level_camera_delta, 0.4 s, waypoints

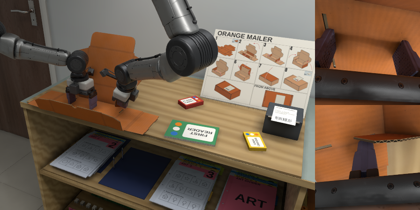R -122 546 1041, -19 90 39, 39 -30 87, 0. L -292 580 1107, 0 100 0, 91 0 -42, 94. Base. Camera 1404, 1 47 88, 100 -2 0

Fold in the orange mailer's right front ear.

R511461419491503493501 L499505499499501499500 B500500500
